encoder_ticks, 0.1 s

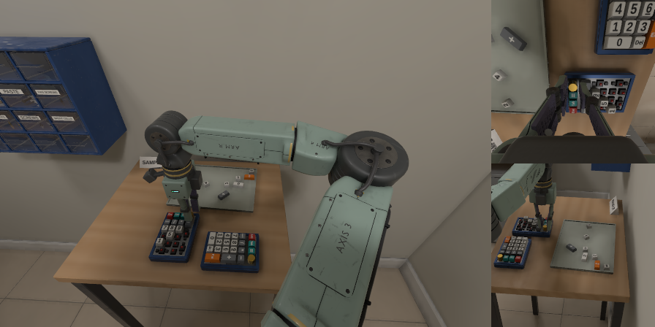R joints 47 106 -81 119 -73 90 -8, 623 109 52, 1 0 -100, -99 15 -1, 20. Torso joints 569. Base. Camera 242 -8 510, 78 -7 -62, -10 -100 0
2579,3249,1123,3405,1223,3067,1961,20,569,0,0,2048

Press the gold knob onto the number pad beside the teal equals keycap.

2580,3253,1129,3402,1229,3071,1960,20,569,0,0,2048
